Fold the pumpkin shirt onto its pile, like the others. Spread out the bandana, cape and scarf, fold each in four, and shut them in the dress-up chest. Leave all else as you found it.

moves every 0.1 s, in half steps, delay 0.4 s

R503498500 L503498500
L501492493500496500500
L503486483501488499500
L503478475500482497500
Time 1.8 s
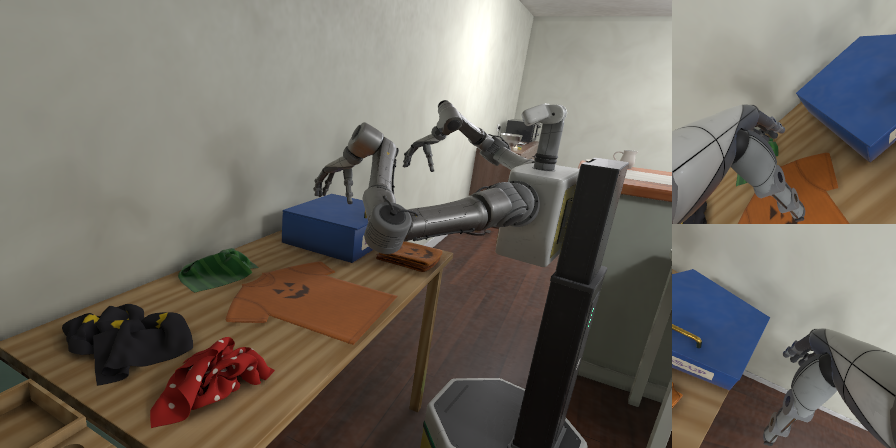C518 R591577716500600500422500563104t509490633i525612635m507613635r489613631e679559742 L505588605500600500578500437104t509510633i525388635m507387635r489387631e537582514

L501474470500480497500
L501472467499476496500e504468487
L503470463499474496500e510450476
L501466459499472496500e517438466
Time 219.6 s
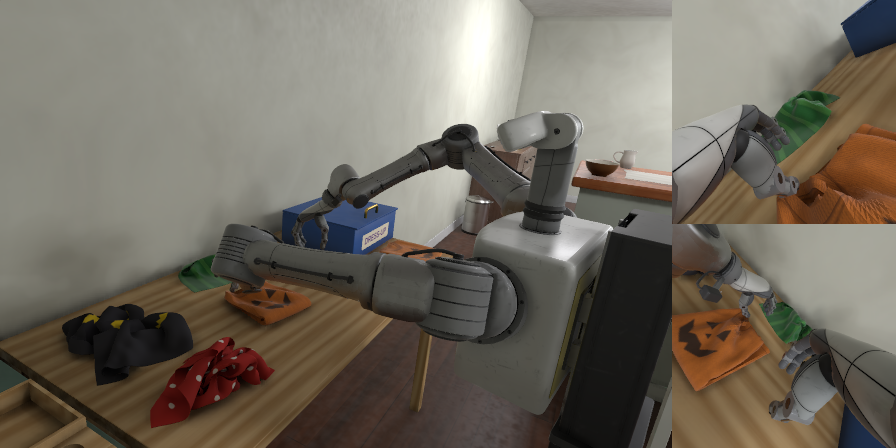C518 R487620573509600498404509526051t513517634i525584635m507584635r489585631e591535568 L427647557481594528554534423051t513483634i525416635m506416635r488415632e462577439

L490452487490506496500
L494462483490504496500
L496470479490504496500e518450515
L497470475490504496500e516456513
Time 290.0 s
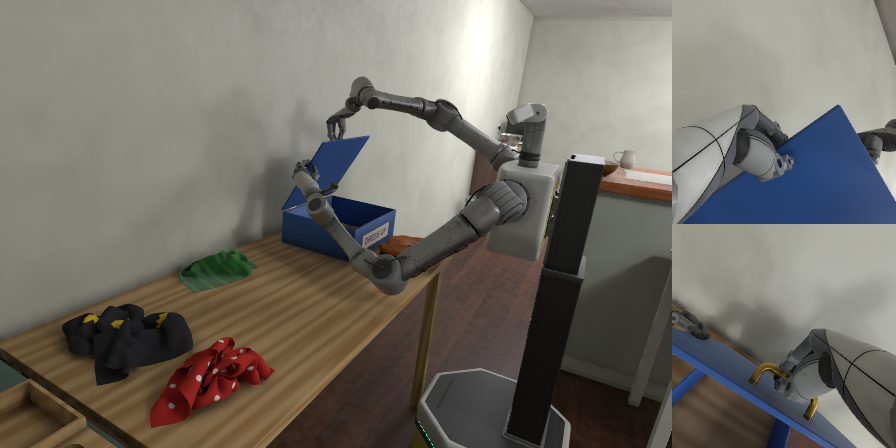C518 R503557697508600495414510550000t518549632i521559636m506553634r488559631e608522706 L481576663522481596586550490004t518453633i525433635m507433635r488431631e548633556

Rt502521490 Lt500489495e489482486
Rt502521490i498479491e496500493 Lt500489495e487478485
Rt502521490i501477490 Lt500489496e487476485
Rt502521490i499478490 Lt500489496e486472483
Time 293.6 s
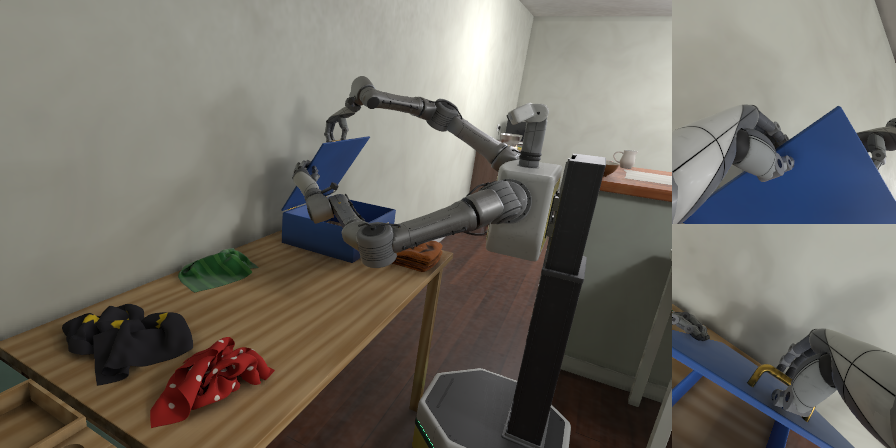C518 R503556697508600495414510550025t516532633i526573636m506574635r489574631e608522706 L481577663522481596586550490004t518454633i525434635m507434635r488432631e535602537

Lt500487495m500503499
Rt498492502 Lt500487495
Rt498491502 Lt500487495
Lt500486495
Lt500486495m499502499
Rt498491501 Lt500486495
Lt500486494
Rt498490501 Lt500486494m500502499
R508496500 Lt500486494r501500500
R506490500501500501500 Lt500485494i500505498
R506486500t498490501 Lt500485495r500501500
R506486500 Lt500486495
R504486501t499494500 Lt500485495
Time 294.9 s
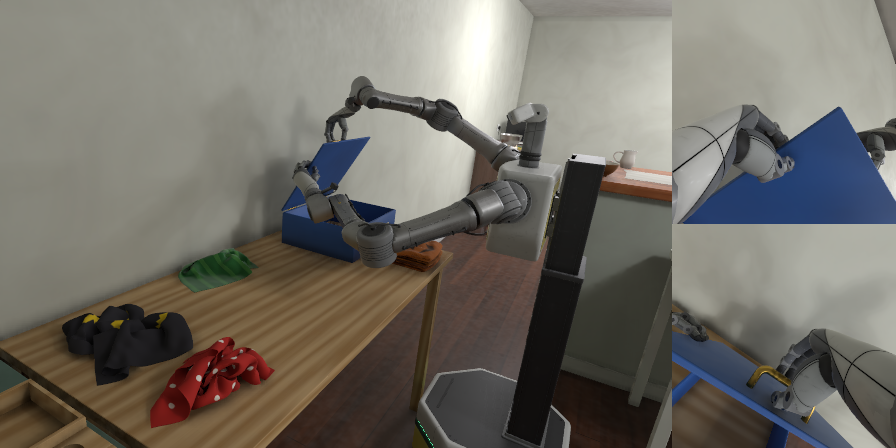C518 R503556697508600495414510550027t515530634i525572636m506573635r489574631e608522706 L481576663522481596586550490004t518455633i524435635m506434635r488433631e535602537

R504486501t499496500 Lt500485495i499504499
R504486501t500498500 Lt500485494
R504488501t500501500 Lt500485494i499505498
R503486500t501504500 Lt500486494i499506498
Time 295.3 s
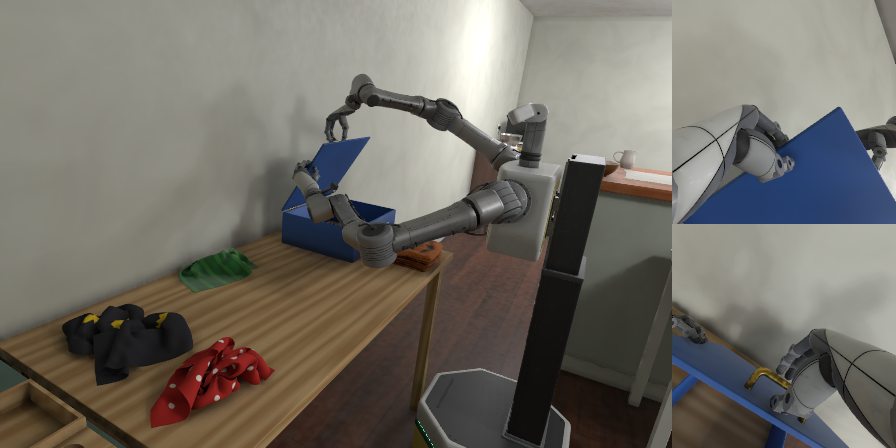C518 R502554697508600496414509550032t514524635i525572636m506573635r489574631e608521705 L481576663522481596586550490004t518455633i525435635m506434635r489433631e535602537

R503486500t501506500 Lt500486494
R506486500t501506499 Lt500486494
R507486501 Lt500486494
R506484503500500503500 Lt500486494
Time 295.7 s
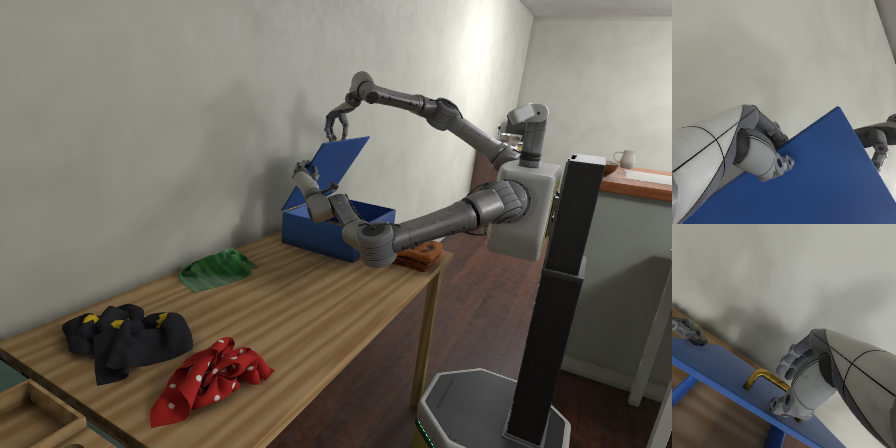C518 R502552698508600496414509550034t514522635i525572636m506573635r489574631e607521703 L481576663522481596586550490004t518454633i524434635m506434635r489432631e535602537

R506486500 Lt499486494r500502499
R506486500503500503500 Lt499486494
R507486501 Lt499486494
R507486501501500504500 Lt499486495r500501500
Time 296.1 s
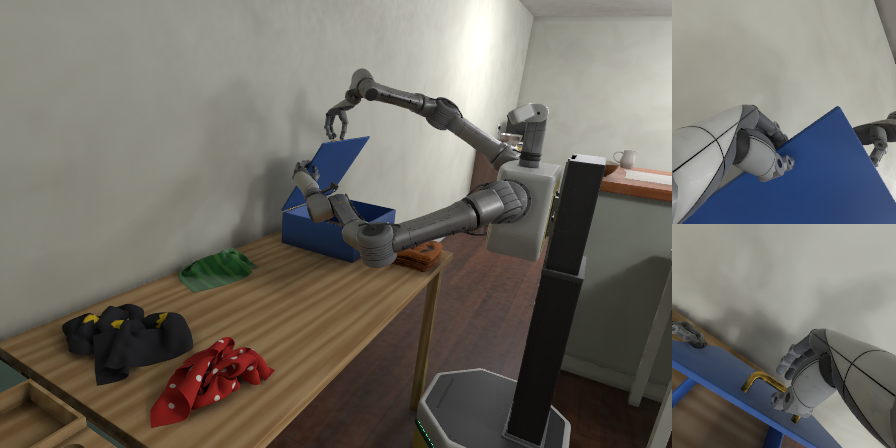C518 R502549698508600496414509550028t515529634i525572636m506573635r489574631e606520702 L481576663522481596586550490004t518454633i524434635m506434635r489432631e535602537

R507486501 Lt499486495
R508486500 Lt499486494
R508486500501500501500 Lt499486494r500502499
R508486500503500503500 Lt499486494
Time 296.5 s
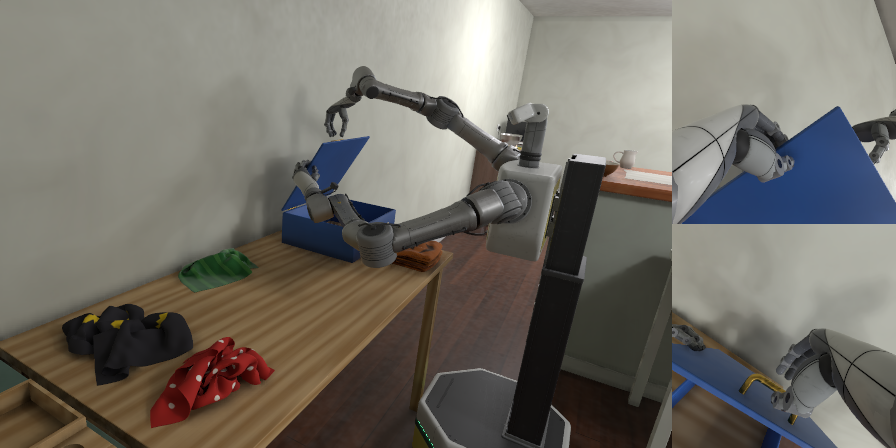C518 R502547698506600497414507550027t515529634i525572636m506573635r489574631e607519701 L481576663522481596586550490004t518454633i524434635m506434635r489432631e535602537

R508486503 Lt499486494
R508486503501500504500 Lt499486494
R510486501 Lt499486494
R510486501 Lt499486494
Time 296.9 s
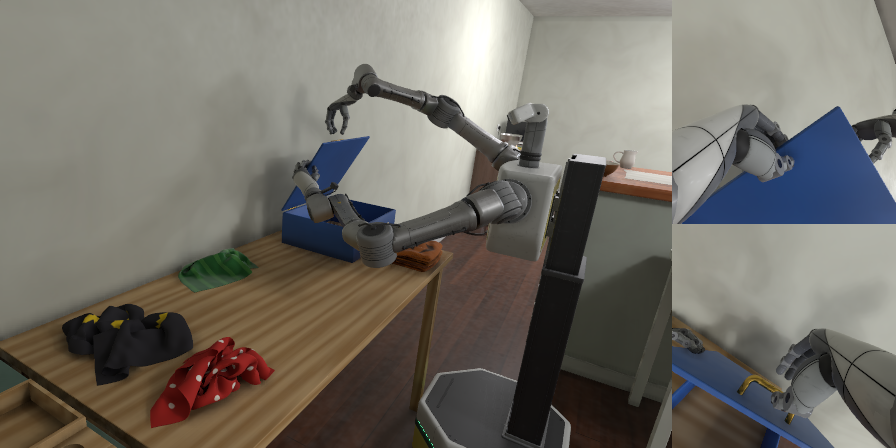C518 R502544698504600498414505550027t515529634i525572636m506573635r489574631e608518702 L481576663522481596586550490004t518454633i524434635m506434635r489432631e535602537

R510488501501500501500 Lt499486494
R510488501503500503500 Lt498487495
R510486501501500504500 Lt498486494
R510486501501500504500 Lt498486494
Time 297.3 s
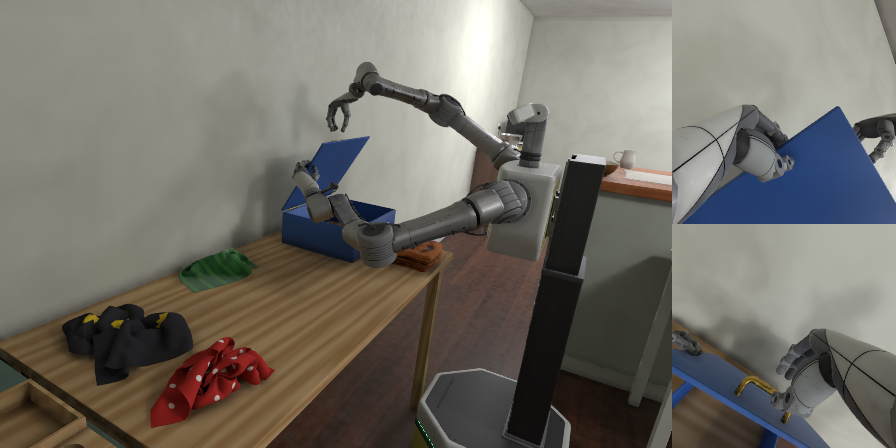C518 R503542698502600499413503550027t515529634i525572636m506573635r489574631e609517703 L481576663522481596586550490004t518454633i524434635m506433635r489432631e535602537

R510488501e503494494 Lt498486494
R510488501501500501500e501496493 Lt498486495
R510488501 Lt498486495
Lt498486494
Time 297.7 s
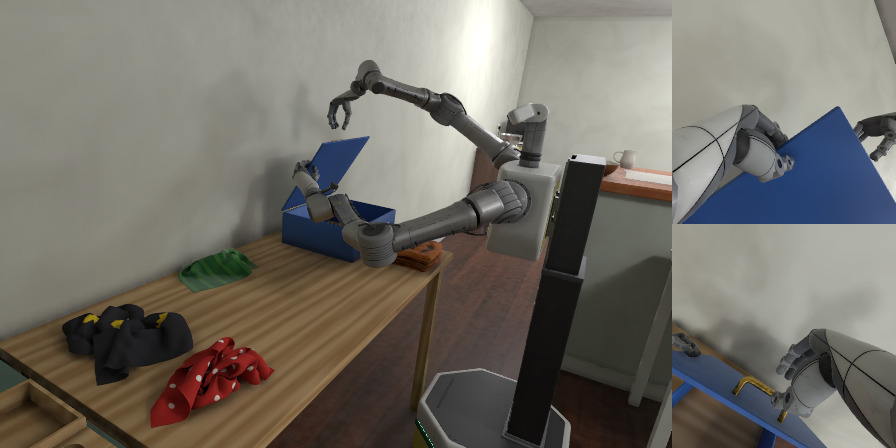C518 R504539699500600500413500550027t515529634i525572636m506573635r489574631e610516703 L481576663522481596586550490004t518454633i524434635m506434635r489432631e535602537

Lt498486494
Lt498486494
Lt498486494
Lt498486494
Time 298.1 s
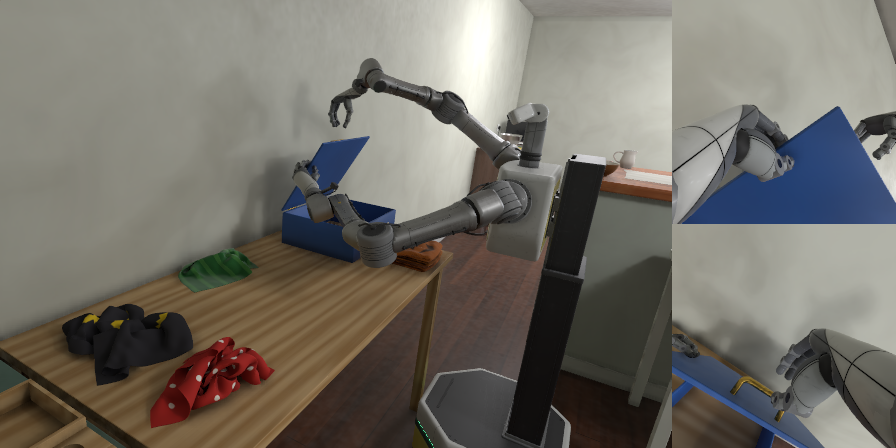C518 R504538699500600501413499550027t515529634i525572636m506573635r489574631e612514704 L481576663522481596586550490004t518454633i524434635m506433635r489432631e535602537

Lt498487494
R507500501 Lt498487495
Lt498486495
Lt497486495i500505499
Lt497486495
Lt497486494
R510496499 Lt497486494
R524490501500498503500 Lt497486494
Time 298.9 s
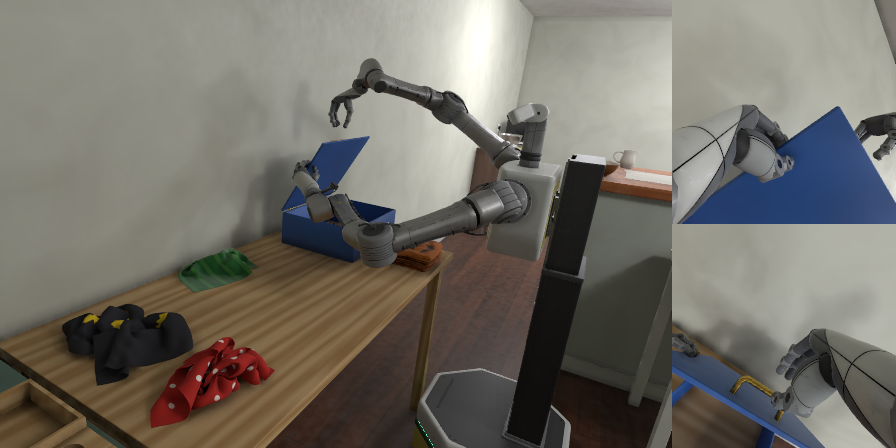C518 R505538699500600501414499550027t515529634i525572636m506573635r489574631e612514704 L481576663522481596586550490004t518454633i524434635m506434635r489432631e535602537

R540482503501496504500 Lt497487494
R557474505501496504500 Lt497486494
R568472505501496504500 Lt497487494
R576474508501494504500 Lt497487495
R579478511501494504500e562484548 Lt497487495
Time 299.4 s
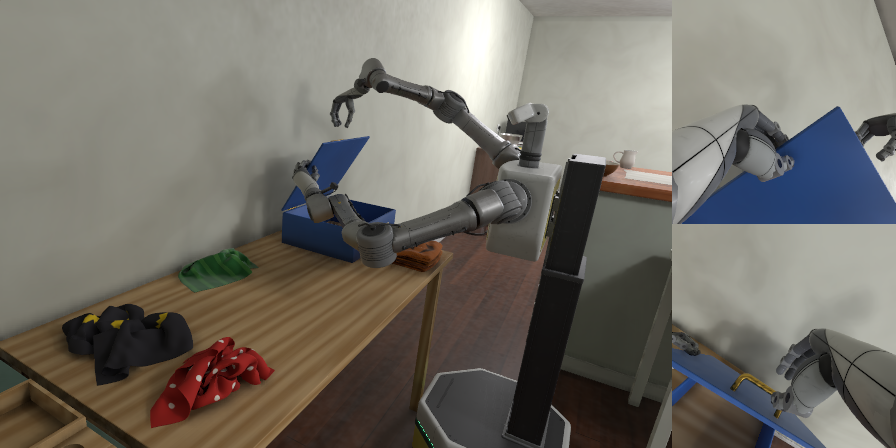C518 R507537699498600501413498549027t515529634i525572636m506573635r489574631e614513706 L481576663522481596586550490004t518454633i525434635m506433635r489432631e535602537

R579482514500494503500e564488546 Lt497487495
R576488517500494503500e561494544 Lt497486495m500502500
R575492521501494501500 Lt497487495
R572498524500494500500 Lt497487495
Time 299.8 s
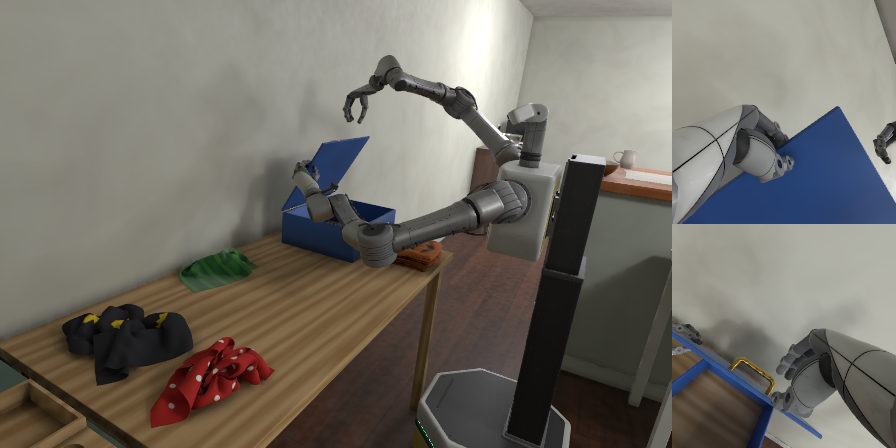C518 R520532701494600503411494546027t515529634i525572636m506573635r489574631e626510716 L481576663522481596586550490004t518454633i525434635m506433635r489432631e535602537

R569502527499494499500 Lt497487495i499506498m500503499
R567510529499496496500 Lt497487495
R567518529497496494500 Lt496487495
R565524531497496494500 Lt496487495
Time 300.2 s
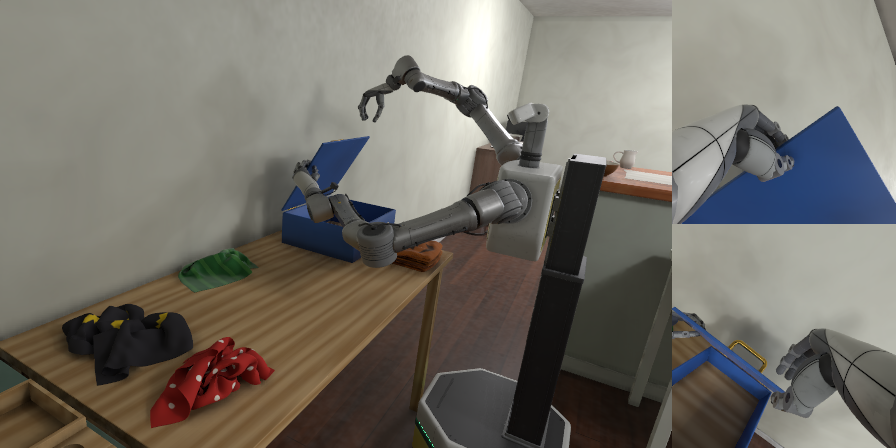C518 R535530704492600504410491542027t515529634i525572636m506573635r489574631e640507726 L481576663522481596586550490004t518454633i525434635m506433635r489432631e535602537

R564530532497496494500 Lt496487494
R562536534497496494500e552520529 Lt496487494
R561544538497496494500e554524528 Lt496487494
R558548538497496494500e554528528 Lt496487495
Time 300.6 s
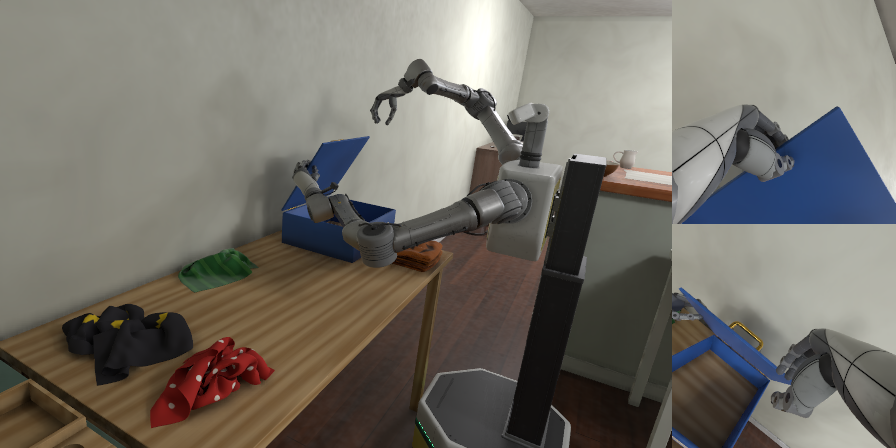C518 R549533710493600503408493539027t515529634i525572636m506573635r489574631e653510735 L481576663522481596586550490004t518454633i524434635m506433635r489432631e535602537

R554550537499496496500 Lt496487495
R544546532499496496500 Lt496487495
R535540527 Lt496487495
R526528520500498497500 Lt496487495
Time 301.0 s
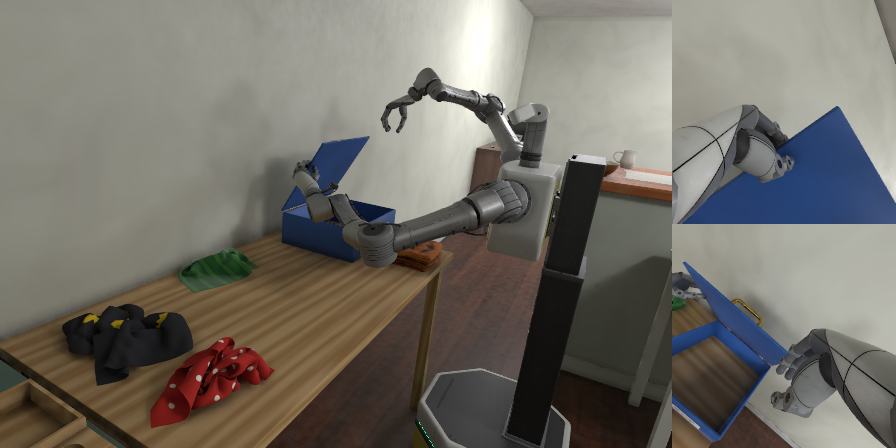C518 R561542718497600501407496537027t515529634i525572636m506573635r489574631e666514742 L481576663522481596586550490004t518454633i524434635m506433635r488432631e535602537

R516514510 Lt496487495
Lt496487495i500505498
Lt496487495
Lt496487495
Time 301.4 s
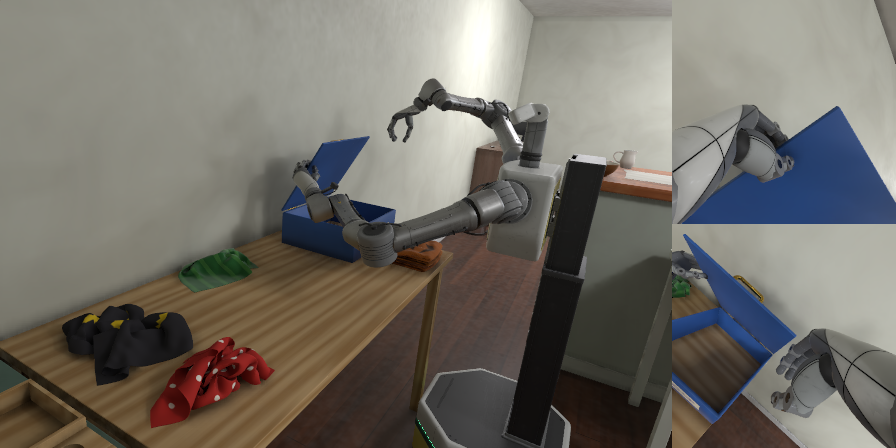C518 R569551724499600500406499535027t515529634i525572636m506573635r489574631e676520746 L481576663522481596586550490004t518454633i524434635m506433635r488432631e535602537

Lt495487495
Lt495487495
Lt495487495
R501498499 Lt495487495
Lt495487495
Lt495487495
Lt495487495
Lt495487495
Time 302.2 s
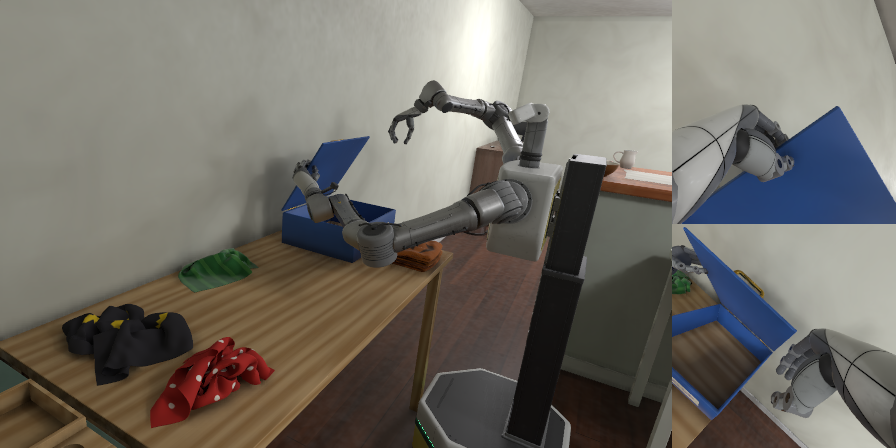C518 R570553725499600500406499534027t515529634i525572636m506573635r489574631e677521747 L481576663522481596586550490004t518454633i525434635m506433635r488432631e535602537

L500492503499500499500t495487495
L494488506497500494500t495487495
L489484509494498492500t495487495
L485482513493498490500t495487495
L479480516491500486500t495487495i499505499
L476478516490500484500t495487495
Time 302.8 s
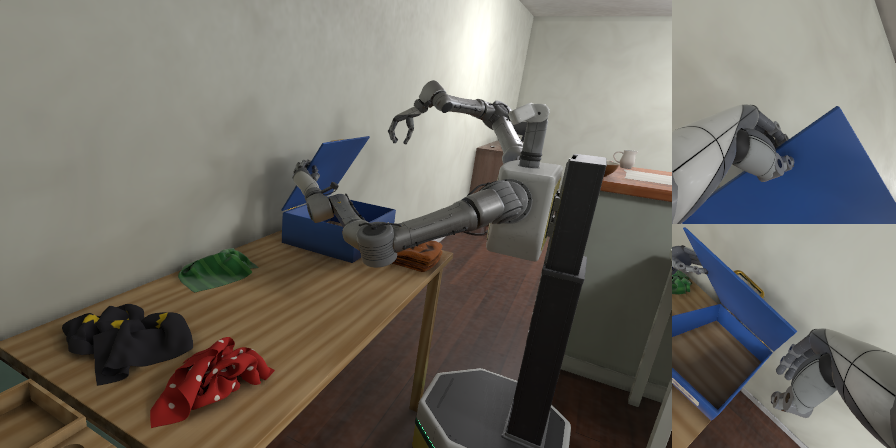C518 R570553725499600500406499534027t515529634i525572636m506573635r489574631e677521747 L481576663522482596586549490004t518454633i525434635m506433635r489432631e535602537

L475480517490500484500t495487495
L473480519490500484500t495487494m500503498
L472480520489500483500t495487494r501503499
L470482519487498485500t495487495
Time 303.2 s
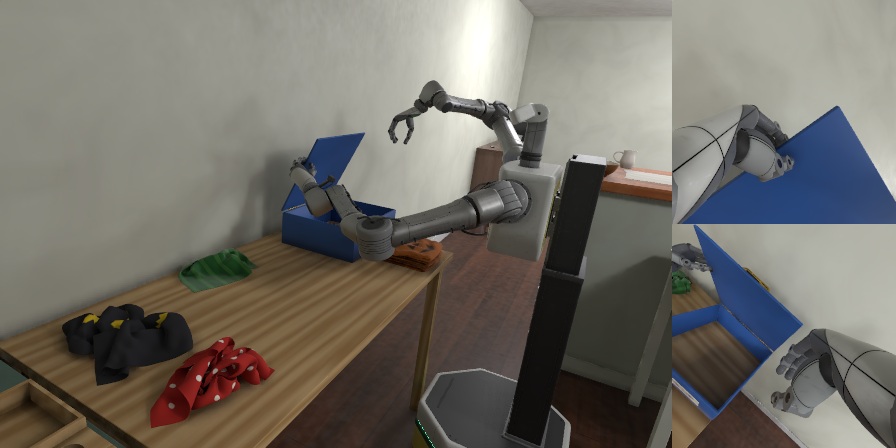C518 R570553725499600500406499534027t515529634i525572636m506573635r489574631e677521747 L477573665520484597590542488004t518454633i525434635m506433635r489432631e533597538

L472484517489498483500t494487495m500503499
L472486517489498483500t494488495r500502499
L470488519490500484500t494487495
L470488519490500484500t494487495
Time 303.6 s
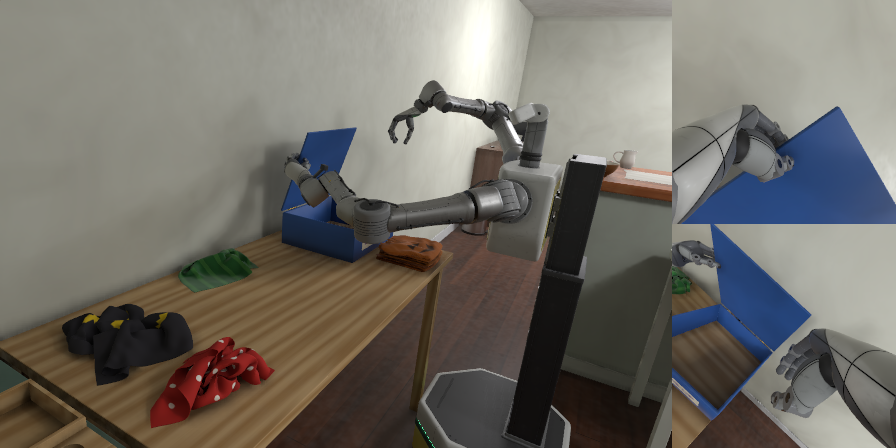C518 R570553725499600500406499534027t515529634i525572636m506573635r489574631e677521747 L471570669519488597594530485004t518454633i524434635m506433635r489432631e529585542

L472490517490498484500t494487495
L473490516489498486500t494487495
L479492513491498489500t494487495
L484492510494498492500t494487495
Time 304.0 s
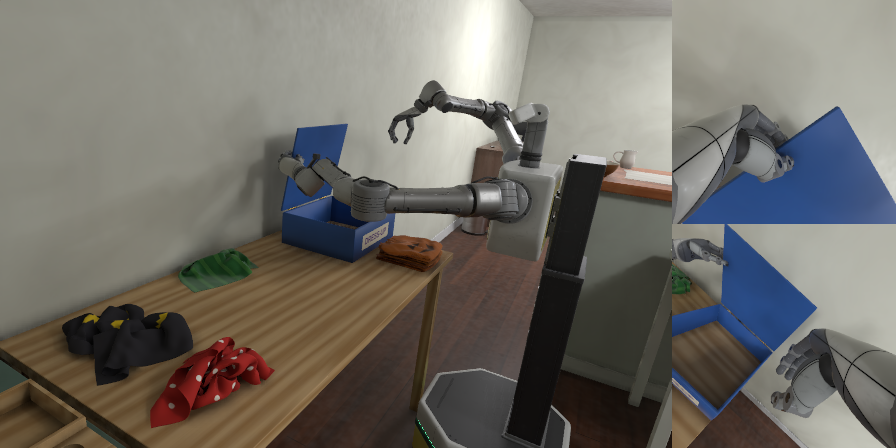C518 R570553725499600500406499534027t515529634i525572636m506573635r489574631e677521747 L464569673518493598597517483004t518454633i524434635m506433635r489432630e527573547

L492494506496500496500t494488495
Lt494488495
Lt494488495
L503494497500498500500t494488495
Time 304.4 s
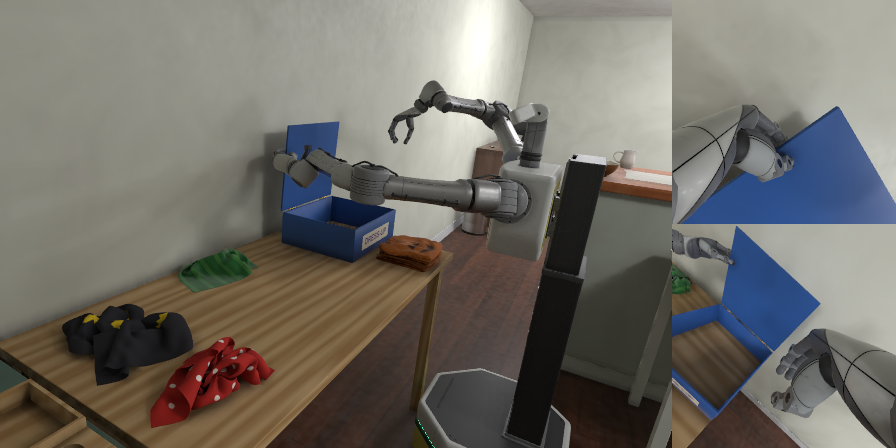C518 R570553725499600500406499534027t515529634i525572636m506573635r489574631e677521747 L458568677518497598598506483004t518454633i524433635m506433635r489432630e527563553

Lt494488495
Lt494488495
Lt494488495
L501496499499500499500t494488495
